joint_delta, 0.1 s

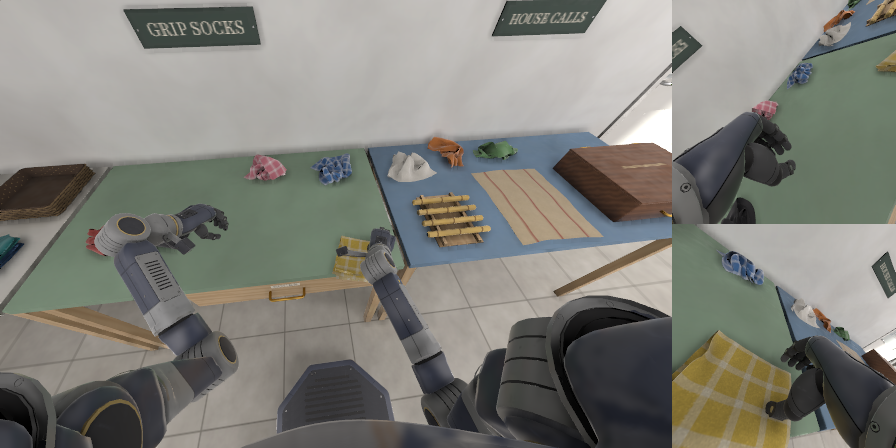R joints -49 -1 34 95 -37 -54 50, 503 -190 828, 25 -10 -96, 89 -37 27, 65, tips 15 6 124, 21 86 125, 4 86 125, -12 87 122, -28 89 109. L joints 16 25 14 93 35 -88 -52, 537 287 954, 20 -11 -98, -85 48 -22, 15, tips 15 -32 124, 21 -61 125, 4 -62 125, -12 -62 121, -28 -64 109. Torso joints 638. Base. Camera 107 -8 1492, 61 -7 -79, -12 -99 0

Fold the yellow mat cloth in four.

R532524529479569562379499t500501499i500500500m500499500r500500500l500500500 L500500500500500500500501t500500500i500500500m500500500r500500500l500500500 B500500500
